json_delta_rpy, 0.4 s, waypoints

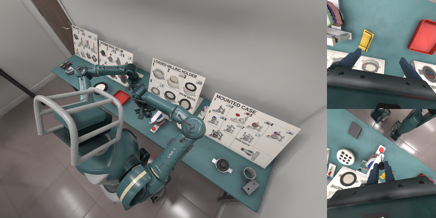R 303 62 212, 0 0 -100, -82 57 0, 16. L 396 291 158, 0 0 -100, -18 98 0, 110. Base. Camera 122 -375 947, 31 46 -83, 72 -69 -11

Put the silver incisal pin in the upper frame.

{"right": {"position": {"x": 0.3, "y": -0.8, "z": -41.5}, "rotation": {"roll": -0.3, "pitch": -0.6, "yaw": 0.1}, "grip": 0.06}, "left": {"position": {"x": 0.1, "y": 0.0, "z": 0.0}}}
